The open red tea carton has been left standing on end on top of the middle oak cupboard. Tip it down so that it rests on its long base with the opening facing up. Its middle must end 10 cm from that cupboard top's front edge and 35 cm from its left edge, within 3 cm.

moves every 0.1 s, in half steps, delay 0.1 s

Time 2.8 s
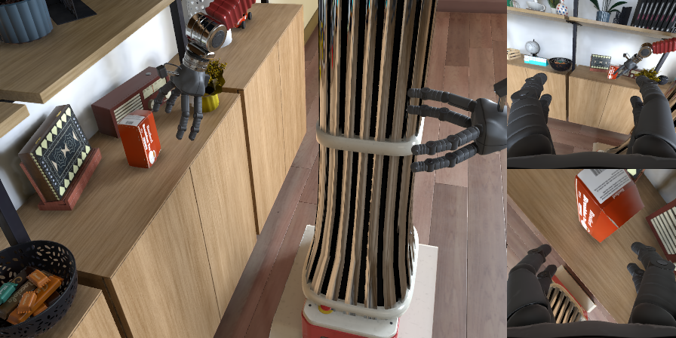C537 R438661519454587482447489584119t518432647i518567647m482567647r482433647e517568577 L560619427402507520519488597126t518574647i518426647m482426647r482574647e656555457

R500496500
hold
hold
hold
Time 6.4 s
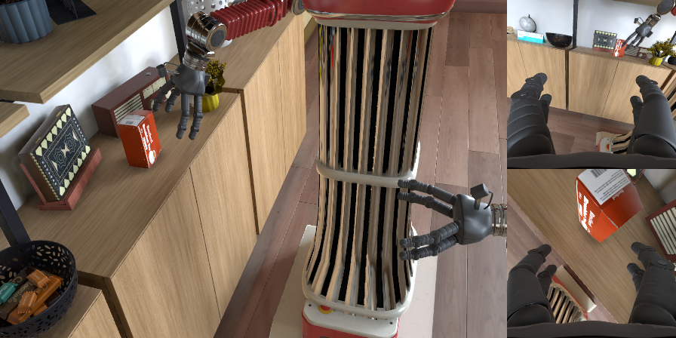C537 R438661519454587482447489584119t518432647i518567647m482567647r482433647e518611592 L560670427402507520519488597126t518574647i518426647m482426647r482574647e656605455

L500502500e499504498
hold
hold
R498500501499500498500
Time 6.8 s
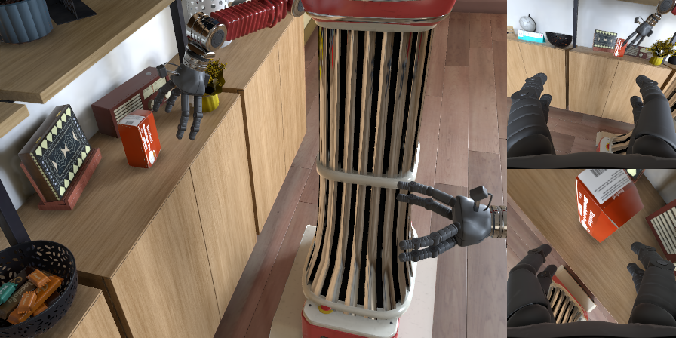C537 R438661519454587482447489584119t518432647i518567647m482567647r482433647e518612592 L560671427402507520519488597126t518574647i518426647m482426647r482574647e656606454

R495508503499502491500
R489514505498504482500
R484520505494506475500
R479522508491506470500
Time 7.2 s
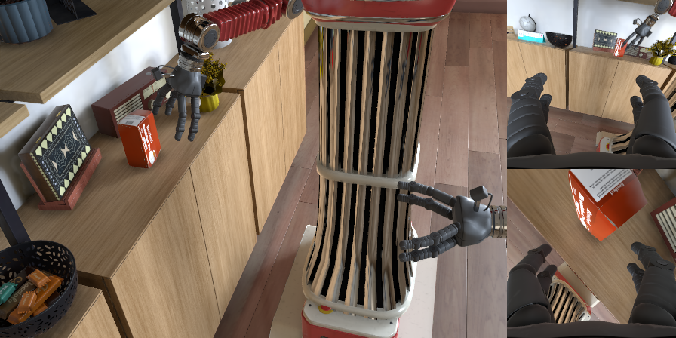C537 R437663519462591482448495585119t518432647i518567647m482567647r482433647e515613591 L560671427402507520519488597126t518574647i518426647m482426647r482574647e656606454

R479514511487502468500
R478504514481500469500
R482494516474496474500
R484486517470492481500
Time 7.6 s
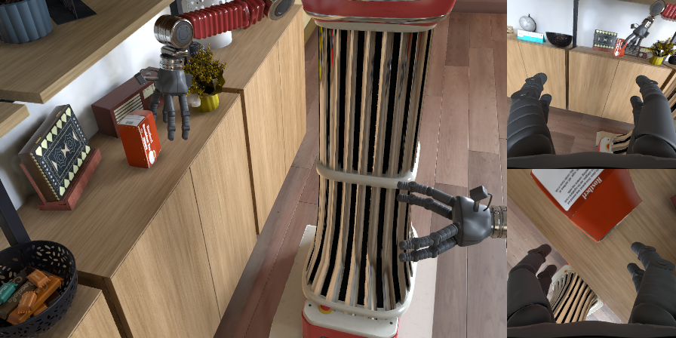C537 R433666521482594471450517585119t518432647i518567647m482567647r482433647e505613592 L560671427402507520519488597126t518574647i518426647m482426647r482574647e656606455

R485478521468490490500
R487474520468488498500
R490472522471484506500
R491470524473482514500
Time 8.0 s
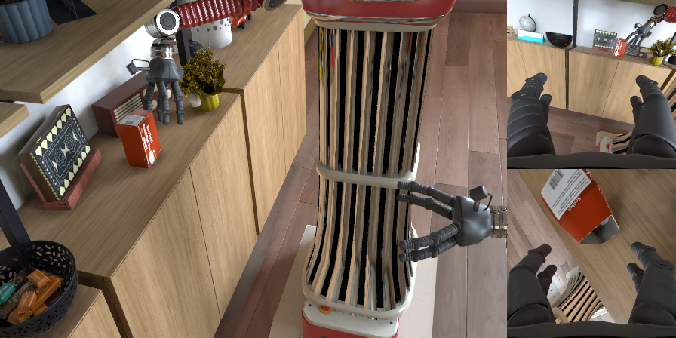C537 R430661525491586449445538574119t518432647i518567647m482567647r482433647e504608598 L560671427402507520519488597126t518574647i518426647m482426647r482574647e656606455

R490472525479482523500
R489476521485482528500
R491480515490482530500
R488480507494482532500
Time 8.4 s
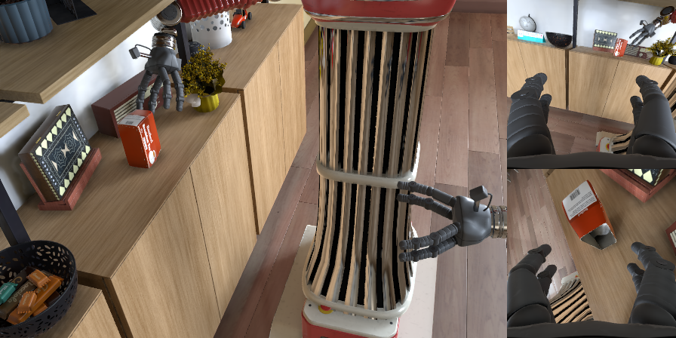C537 R427656529485576436429537560119t518432647i518567647m482567647r482433647e509604603 L560671427402507520519488597126t518574647i518426647m482426647r482574647e656606455

R483484499498482532500
R479486489502482529500
R482490486500484523500
R485492488501488516500
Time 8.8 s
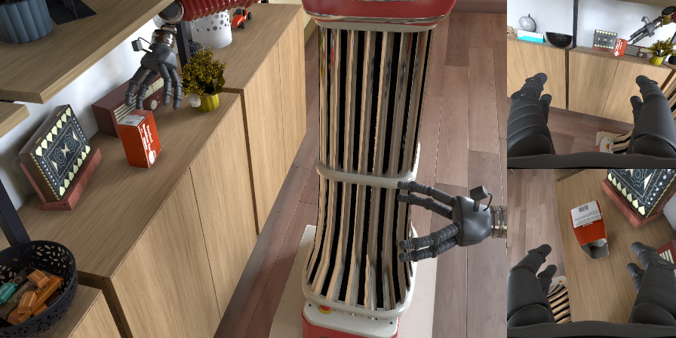C537 R423653528478571433415520549119t518432647i518567647m482567647r482433647e510603604 L560671427402507520519488597126t518574647i518426647m482426647r482574647e656606455

hold
R499498498
R502500499500500500500
hold
